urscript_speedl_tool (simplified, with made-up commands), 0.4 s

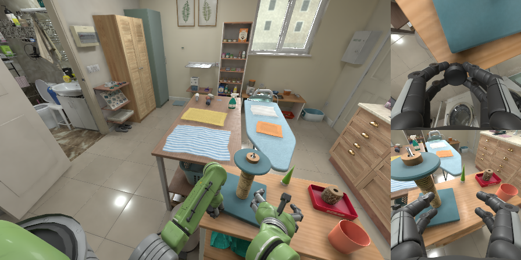R 269 480 269, 50 50 71, 82 0 -58, 80, tips 19 -48 147, 18 48 146, -18 48 146, -18 -48 146. L 72 693 365, 0 100 1, 72 1 -69, 24, tips 19 19 147, 18 -21 146, -18 -20 146, -18 20 146. Camera 753, 0 55 83, 100 0 0

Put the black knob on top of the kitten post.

right: speedl(in_tool([0.000, 0.000, 0.001, 0.00, 0.00, 0.00]), a=5)
right: rq_move(94)
right: set_thumb([0.000, 0.000, 0.000])
right: set_index([0.000, 0.000, 0.000])
right: set_middle([0.000, 0.000, 0.000])
right: set_ring([0.000, 0.000, 0.000])
left: speedl(in_tool([0.111, -0.110, -0.154, 0.00, 0.00, -0.12]), a=5)
left: rq_move(237)
left: set_thumb([0.001, -0.001, -0.002])
left: set_index([0.000, 0.003, -0.003])
left: set_middle([0.000, 0.000, 0.000])
left: set_ring([0.000, -0.001, -0.003])
